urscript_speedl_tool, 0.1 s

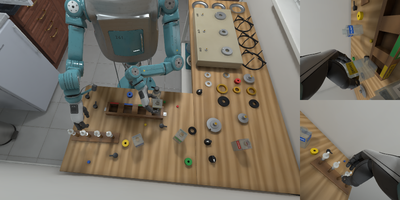R -311 701 218, 0 100 0, -3 0 -100, 30, tips 15 24 124, 24 69 125, 6 69 125. L 43 759 325, 76 65 -8, 10 0 100, 46, tips 15 -14 124, 24 -75 125, 6 -75 125. Base. Camera 893, 1 90 43, 100 -1 0

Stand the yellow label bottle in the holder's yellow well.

speedl(in_tool([0.000, 0.000, 0.000, 0.00, 0.00, 0.00]), a=5) # right
rq_move(175) # right
set_thumb([0.000, 0.000, 0.000]) # right
set_index([0.000, 0.000, 0.000]) # right
set_middle([0.000, 0.000, 0.000]) # right
speedl(in_tool([0.022, -0.016, 0.040, -0.29, 0.24, 0.34]), a=5) # left
rq_move(172) # left
set_thumb([0.000, 0.000, 0.000]) # left
set_index([0.000, 0.000, 0.000]) # left
set_middle([0.000, 0.000, 0.000]) # left
set_base([0.000, 0.000, 0.00])
